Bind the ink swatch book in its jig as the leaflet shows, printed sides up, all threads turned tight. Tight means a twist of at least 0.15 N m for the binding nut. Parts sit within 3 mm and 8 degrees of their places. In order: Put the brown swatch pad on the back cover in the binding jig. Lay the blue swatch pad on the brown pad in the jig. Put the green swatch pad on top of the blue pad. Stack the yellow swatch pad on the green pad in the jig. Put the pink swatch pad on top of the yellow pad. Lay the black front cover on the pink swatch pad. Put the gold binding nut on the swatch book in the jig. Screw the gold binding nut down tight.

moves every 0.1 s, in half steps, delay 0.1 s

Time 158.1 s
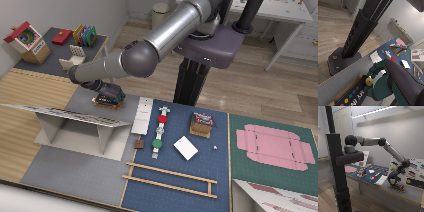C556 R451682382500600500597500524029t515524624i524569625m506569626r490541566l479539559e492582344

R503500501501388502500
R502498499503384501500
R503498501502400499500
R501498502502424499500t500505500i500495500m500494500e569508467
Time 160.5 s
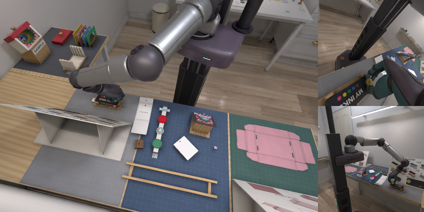C556 R451682382500600500597500524013t508532623i524559625m506561626r490540557l479541552e493582344

R501500502500540500500i497490496
R499500504i497487496m499490496r499501499
Rt513520493i497486495r499501499
hold
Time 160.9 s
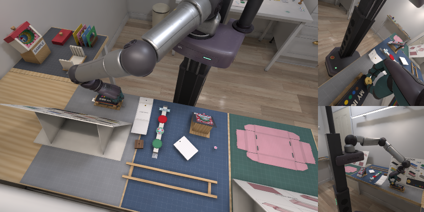C556 R451682381500600500600500507011t509534623i524562625m506559625r490541556l478542551e490581346

hold
R499498504t507510498i498492498m500496499
R499496504t500501500i500500501m500501500
Rt500498500i500502500m500503500
Rt501496500i500504500m500504500
R501498504t503492500i500507499m500510500r500499502l500499501
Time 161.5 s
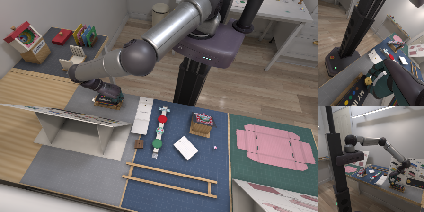C556 R451682382500600500600500507015t508532623i525564626m505560625r490542556l478542551e490581346

Rt505491501i499507499m501511500r500499506l500500503
Rt506493501i499504500r500500505l500499504
Rt504498501i499500500m501502500r500499503l501498506
R502500499500490500500t502501500r500500502
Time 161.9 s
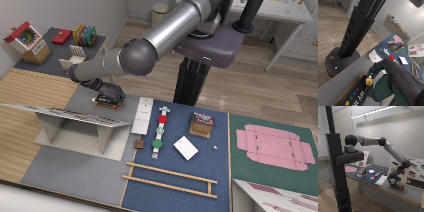C556 R451681382500600500600500506033t514523624i524571625m506571625r490541561l478541554e490581346

R502500499500476500500m500498500r500500502l500499502
R501500502500450500500t500501500r500500502l500500502e536514474
R501498502500420500500r500500502
R503498501500392500500r500500502
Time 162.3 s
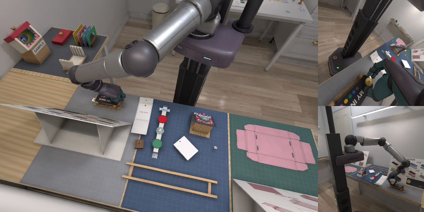C556 R451682382500600500598500518030t515524624i523569625m506569625r490541563l478540558e492581345

R502498499500370500500r500500502e608516438
R503498501500364500500r500500502
R503498501502366499500e625512445
R501498502502382499500
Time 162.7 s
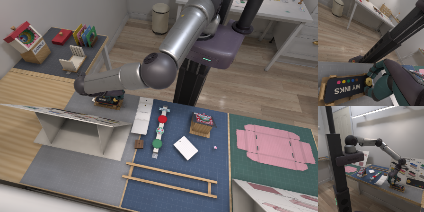C556 R451682382500600499559501581030t515525624i523569625m506569625r490540566l478540559e511584333

R501500502502408499500
R501500502502438499500t500504500i500495500m500495500
hold
R501500502501486502500t500504500i500495500m500495500
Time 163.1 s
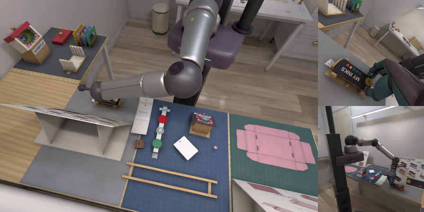C556 R451682382501600500512500599026t515526624i523567625m506567625r490540566l478540559e522584330

Rt500504500i500495500m500495500
Rt500504500i500495500m500495500
Rt500504500i500499500m500495500
Rt501500500i500498500m500499500
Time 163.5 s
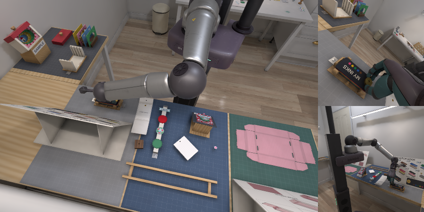C556 R451682382500600500509500600018t515529625i524563626m506561626r490540566l478540559e523584329

Rt501508497i499494498m500497498r500500499
Rt502516495i499490497m500493497r500500497l501500498
Rm500493497
R499498503500508500500t501516495r500500497l501500497
R499498503500522500500t501516495i498491497m500493497r500500497e481508506
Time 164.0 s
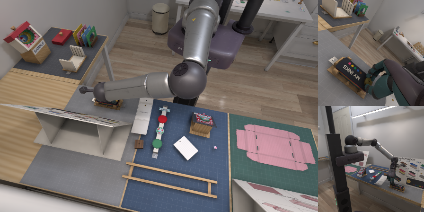C556 R451682382500600500510500600015t515531624i525562626m506560625r490540563l479540557e523584330

R499500503500542500500t501517495i498490497l500500498
R499500503500558500500t502517495r500500497l500500498
R501500502500572500500l500500498
R501500502500578500500t505515496i498492498m499493497r500501497l500501498e429502527
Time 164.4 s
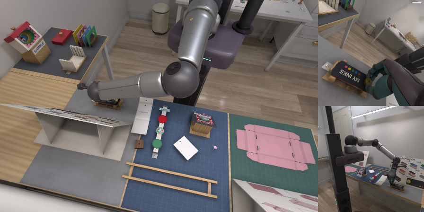C556 R451682382499600500537500593014t512531624i524560625m507561625r490540560l479540554e516584332

R501500502499580498500t507516495i498492497m499492496r500501497l500501498
R501500502497580499500t509519494i498492497m499490496l500501498
R499500504498580501500t510521493i498490496m499490495r500501498l500501498
R499500504500582500500t511521493i497489496e431496539
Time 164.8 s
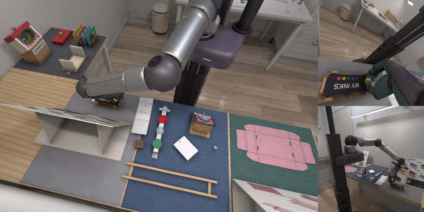C556 R451682381500600500574500567012t508533623i525560625m506559624r490541557l478541552e504584337

R499502504500582500500t514521493r500501499
R499502504500582500500i497488496m500493497r499501499
R497504505500576500500t508515495m500493497
R498506507500566500500e454496534
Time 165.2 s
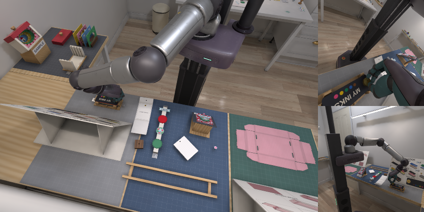C556 R452681381500600500596500528002t508540621i524559625m506554622r490542556l478542551e494582343

R498506507500548500500
hold
hold
hold
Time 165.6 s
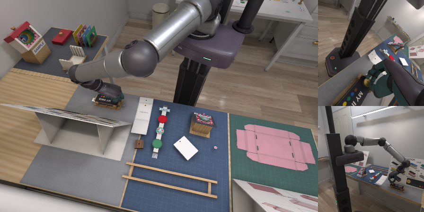C556 R452681381501600500600499507001t506540621i524558625m505555622r489542556l478542551e490581346

hold
R497504505r500501500
R497502505t510506498i498496498m500499500r500500502l500500501
Rt509494502i500505500m501508502r501498506l501498505
Rt507485503i501511501m501514503r500498505
Rt507483504i500511501m501514503r500498507l501498506
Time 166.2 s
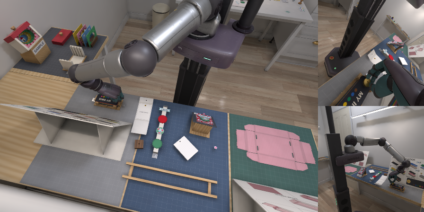C556 R451681381501600500600499507005t507540621i524560624m506558623r490541560l478540554e490581346

Rt509481504i499508501
Rt508484503i499503500m500503500r500500504l500500503
Rt504494501
Rt500502500
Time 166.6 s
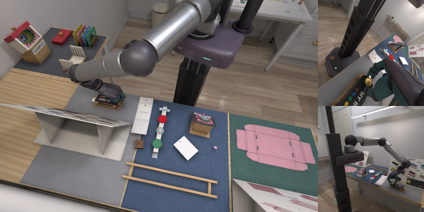C556 R451682382500600500600500507035t517520625i524570625m507569625r490540565l479539559e490581346

R501498502498498501500t498505499i500499500
R501498502498486501500
R501500502500470500500
R501500502500442500500
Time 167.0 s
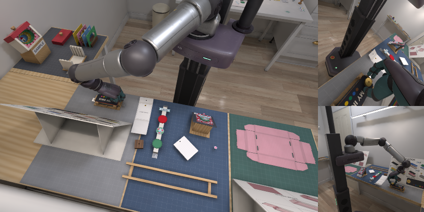C556 R451682382500600500599500511030t516524624i524569625m506569625r490540566l478539559e491581346

R501502502500418500500e561520460
R501502502500402500500
R503500501500398500500
R503500501500412500500
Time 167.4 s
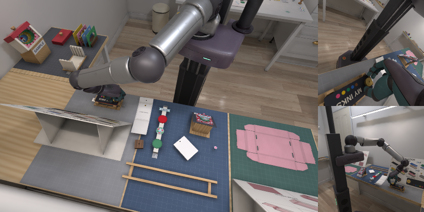C556 R451682382500600500585500553030t515524624i524569625m506569625r490540566l478539559e501584339

R503500501502434499500t500504500i500495500m500495500
R501500502502460499500
Ri500495500m500495500
Rt499504500i500495500m500495500
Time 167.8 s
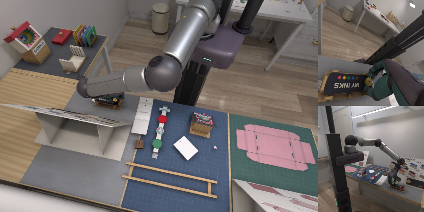C556 R451682382501600500560500580023t516527624i524565625m506565625r490540566l478539559e508584335

Ri500495500m500495500
Rt500499500i500495500m500495500
Rt500503499i500498499m500498499
Rt501513496i499494497m499495497r500500498l501500499
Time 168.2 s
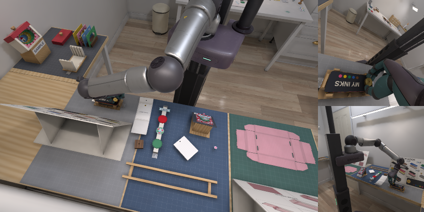C556 R451682382501600500559499581018t515528625i524561626m506562626r490540566l478539559e509584335

Rt502523493i498491497m499492496r500500497l501500497
Rt502525491i498490496m499490495
R501498502500502500500t502523492i498489496r500500497
R501498502500512500500i498488495m500489495r500500497l500500498e493504504
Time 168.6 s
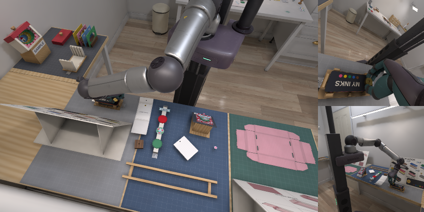C556 R451682382500600500559499581015t515531624i524561625m505561625r490540563l479539557e508584335

R501498502499526503500l500500498
R501500502499546503500i498488496r500500497l500501498
R501500504500560500500
R501500502500570500500t504522492r500501497l500501498
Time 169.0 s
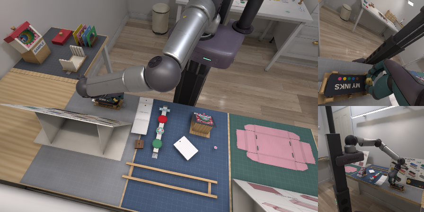C556 R451682382500600500569500573014t514531624i524560625m506561625r490540560l479540555e506585336

R501498502500574500500e438496537
R501498502498574501500t508522492r500501498l500501498
R501500502498574501500
R502500499497564499500t513522493i497491497r500501499l500501498
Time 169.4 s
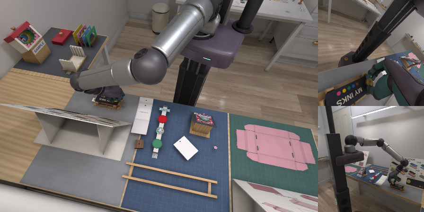C556 R451682382500600501592500540013t508532623i524558625m506561625r490541558l478541553e496583342

R502498499499552498500
R501498502500534500500t516522493i497490496m499488495r500501499e482498514
hold
Ri497486494m500491496r499501499
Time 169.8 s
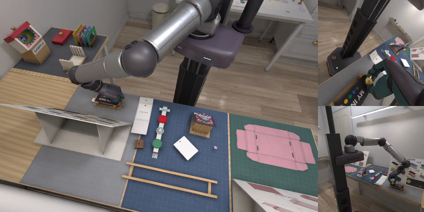C556 R451682381500600500600500508011t509534623i524561626m506559624r490542556l478542551e490582346

hold
Rt516520492i497484494
hold
hold
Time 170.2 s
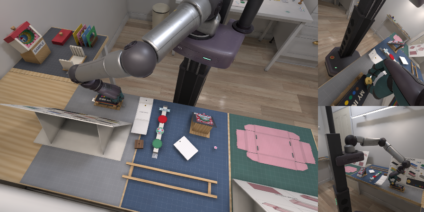C556 R451682381500600500600500507011t510534623i525561625m506558624r489543556l478542551e490582346

R501500502
Rt516520493i495483494
hold
hold
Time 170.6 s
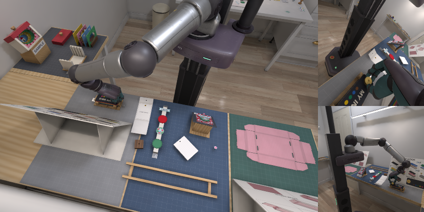C556 R451682381500600500600500507011t511534623i525562626m506558624r489543556l478542551e490582346

R502498506500492500500t510513496i497489496m500496498
R500498506500486500500t502502500i500498500m500499500
R500498506500486500500t500498500i501502500m500502500
Rt500496500i501504500m500504500
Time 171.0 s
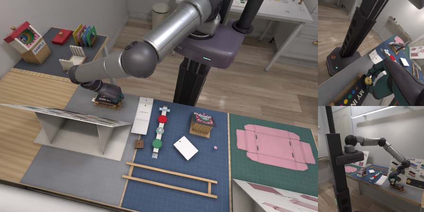C556 R451682381500600500599500512013t510532623i526563626m506559624r489543556l478542551e491582346

Rt501493500i500508499m500509500r500499501l500499501
Rt504492501i499507499m500510501r500499502
Rt504493501i498504500m500510501r500498506l501498505
Rt503498501m500504501r500499504l501499504
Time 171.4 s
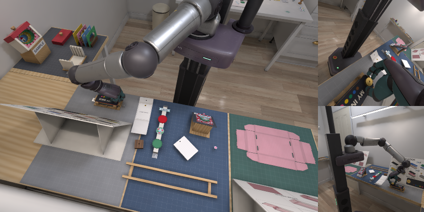C556 R451682382500600500599500514030t513524624i525570625m506569625r490541558l478541552e491582346

R501500502500494500500t502500500i499499500m500500501l501499506
R501500504500482500500t501501500m500498500r501498503
R501500504500462500500r501498503l501499504
R501498504500442500500r500499503l500500502e541512472
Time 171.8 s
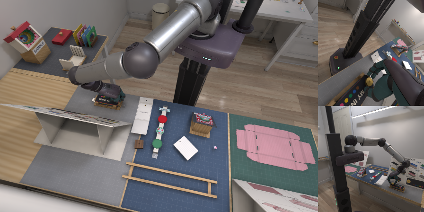C556 R451682382500600500598500522030t515524624i524569625m506569625r490539563l479539558e492582345

R499498504500420500500
R499498503500400500500r500501501l500500501
R497500503500392500500r500501501e589514450
R498498501500396500500r500501501
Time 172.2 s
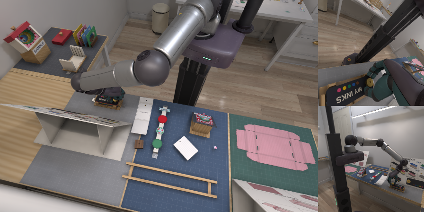C556 R451682383500600500580500561030t515524624i524569625m506569625r490540565l478539560e499584340

R500498500500412500500r500501501
R499496498500434500500r500500501e563506473
R500498500502456499500t500504500i500495500m500495500
hold
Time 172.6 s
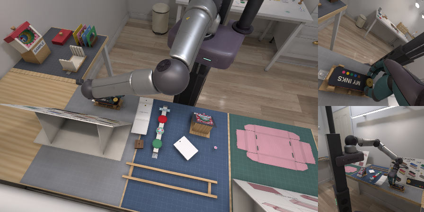C556 R450682382500600500540500592029t515525624i524569625m506568625r490540566l479539560e514585333

Ri500495500m500495500
Rt500504500i500495500m500495500
Ri500495500m500495500
Rt500499500i500495500m500495500
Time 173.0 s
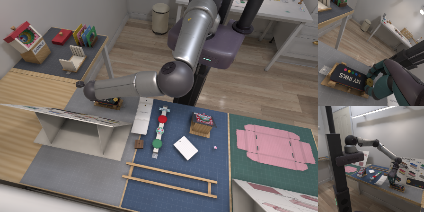C556 R450682382500600500536499593019t515528624i524562625m506563626r490540566l479539560e516586332

Ri500495500m500501500
Ri500495500
Ri500494500
Rt501506499i499497499m500495499l500500499
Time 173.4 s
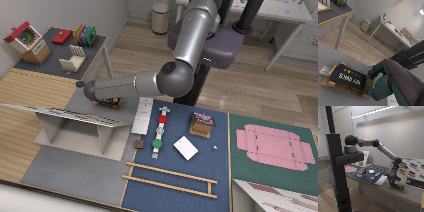C556 R450682382500600501536499593019t515526624i525557626m506563626r490540566l479539560e516586332

Rt501514497i498495497m500491497r500500497l501500497
Rt501514497
R501500502498508501500t501515496i498494497m500492497r500500497
R501500502498524501500t501517495i498493497m499490496r500500497l501500497
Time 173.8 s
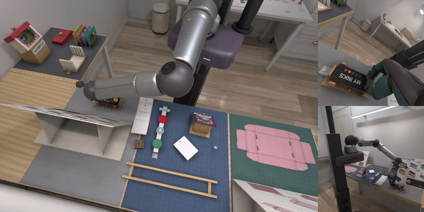C556 R450682382500600500537499593014t515529624i524556625m506561625r490540563l479539557e515586332

R501500502498544501500t501518494i498492497r500500497
R501500504500564500500t502519494m499488495
R503500503500576500500t503520494i499492498r500500497l500500498
R505500503500584500500t504522493i499492497m500486494l500500498e428500538
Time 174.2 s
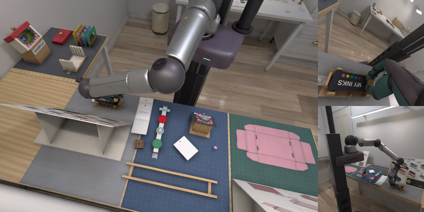C556 R450682383500600500563500577012t513530624i523554624m506562626r491540560l479539554e507585336

R504500501500580500500t505525491i499491497m499484493r500501497l500500498
R504500501500570500500t506527490m499483492l500501498
R504500501498552501500t508527490i498494497m498482491
Rt509526490i498496498r499501499
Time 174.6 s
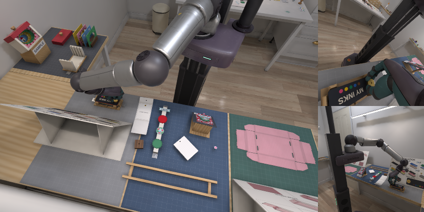C556 R450682384500600501587500549007t515534623i523549623m507562626r491540558l479540552e499585340

R504500494497514499500t501523491i499498500m498478490l500501499
Ri498492497m499484494r499501499
Rr500501499l500501499
Rt498519492i498489496m497484494r500502499
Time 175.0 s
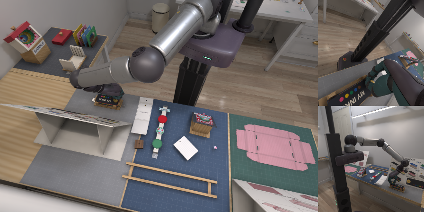C556 R451682384501600501592499540000t520541622i522551624m507559625r490541556l478541551e495584342

R502500499500500500500m498483493l500501500
R502500499
Rt499520491i498488495m499483492
Rt499521491m500483492
